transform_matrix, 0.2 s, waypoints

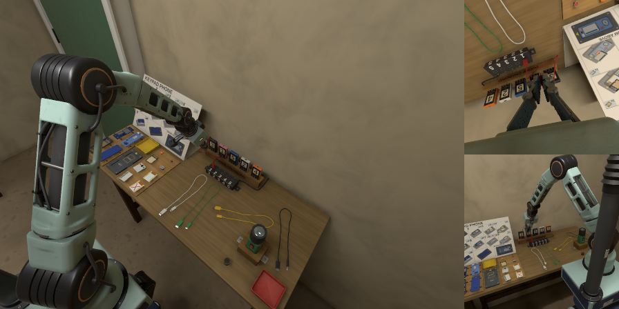R 611 178 171, 47 6 -88, 5 99 10, 8. Base. Camera 111 -299 867, 57 37 -73, 60 -79 7
matrix: -0.883 0.051 0.466 0.611 0.091 0.994 0.064 0.178 -0.460 0.098 -0.882 0.171; gripper: 0.008
base: 0.000 0.000 0.000

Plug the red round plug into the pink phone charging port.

matrix: -0.750 0.018 0.661 0.662 0.034 0.999 0.012 0.168 -0.660 0.031 -0.750 0.177; gripper: 0.000
